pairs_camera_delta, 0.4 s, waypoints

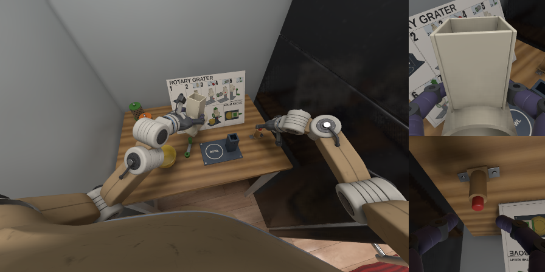R 308 -43 687, 2 1 100, -100 -3 2, 44, tips 0 -31 146, 0 30 147. L -39 -92 547, 41 -35 84, 88 41 -25, 47, tips 0 32 146, 0 -31 146. Base. Camera 659, 0 -58 -82

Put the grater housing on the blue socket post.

R: position x=+1 y=+1 z=-1 grip=-1 thumb thumb_x=+0 thumb_y=+0 thumb_z=+0 index index_x=+0 index_y=+0 index_z=+0 | L: position x=+83 y=+45 z=-8 rotation rx=+2.5 ry=+14.8 rz=+11.9 grip=-15 thumb thumb_x=+0 thumb_y=-26 thumb_z=-9 index index_x=+0 index_y=+37 index_z=-15
